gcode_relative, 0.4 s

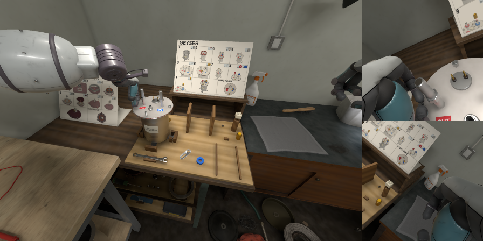R 637 -386 371, 0 1 -100, 98 19 0, 11, tips 24 36 133, 26 80 136, 9 54 93. L 735 332 227, 1 0 -100, -94 -35 0, 0, tips 25 -42 133, 27 -71 135, 9 -55 88. Base. Head 11 40. Camera 225 16 583, 76 14 -64, 19 -98 0

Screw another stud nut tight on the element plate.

T1 G91 G1 X0.0 Y0.0 Z0.0 A0.0 B0.0 C0.0 S11.2
T2 G91 G1 X0.0 Y0.0 Z0.0 A0.0 B0.0 C0.0 S0.0
T2 M100 (thumb) -4.1 -1.5 0.6
T2 M100 (index) 2.2 1.1 0.2
